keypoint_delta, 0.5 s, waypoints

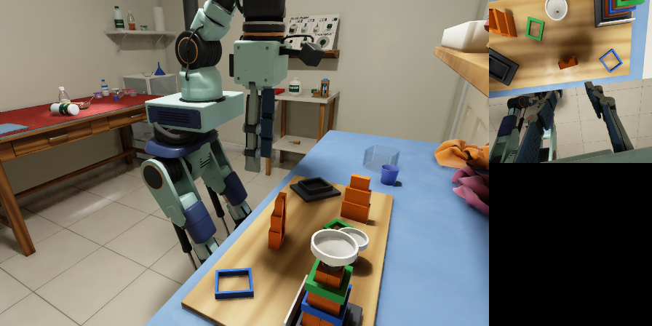R 24 180 465, -3 100 1, -37 0 -93, 58. Camera 369, -1 39 92, 100 2 0

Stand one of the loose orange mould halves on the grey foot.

R537537478500500496501499496
